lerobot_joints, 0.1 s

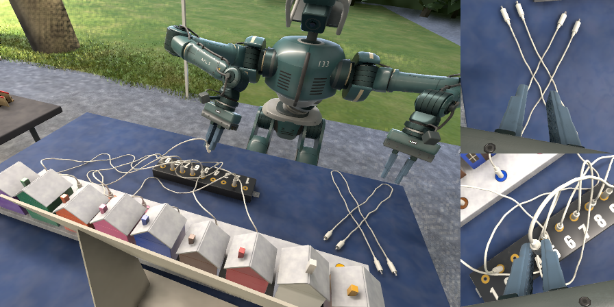R joints 114 47 -110 113 76 -82 89, 504 -229 160, 43 -20 -88, -39 -92 2, 11. L joints 118 69 -110 115 93 -73 26, 466 293 170, 34 -12 -93, -33 -94 0, 24. Torso joints 260. Base. Camera 1067 -26 597, -77 -19 -62, -29 96 7
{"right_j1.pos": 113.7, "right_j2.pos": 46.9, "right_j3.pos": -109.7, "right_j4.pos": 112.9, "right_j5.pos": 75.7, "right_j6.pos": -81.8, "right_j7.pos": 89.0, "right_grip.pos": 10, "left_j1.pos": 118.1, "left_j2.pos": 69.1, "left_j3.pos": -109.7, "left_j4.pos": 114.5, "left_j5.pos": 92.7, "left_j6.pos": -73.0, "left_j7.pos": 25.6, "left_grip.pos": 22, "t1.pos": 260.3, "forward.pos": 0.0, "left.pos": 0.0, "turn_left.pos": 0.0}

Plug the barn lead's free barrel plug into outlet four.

{"right_j1.pos": 109.0, "right_j2.pos": 46.1, "right_j3.pos": -113.2, "right_j4.pos": 118.6, "right_j5.pos": 58.8, "right_j6.pos": -75.7, "right_j7.pos": 93.4, "right_grip.pos": 0, "left_j1.pos": 118.1, "left_j2.pos": 69.1, "left_j3.pos": -109.6, "left_j4.pos": 114.5, "left_j5.pos": 92.8, "left_j6.pos": -73.1, "left_j7.pos": 25.6, "left_grip.pos": 22, "t1.pos": 260.2, "forward.pos": 0.1, "left.pos": 0.0, "turn_left.pos": 0.0}
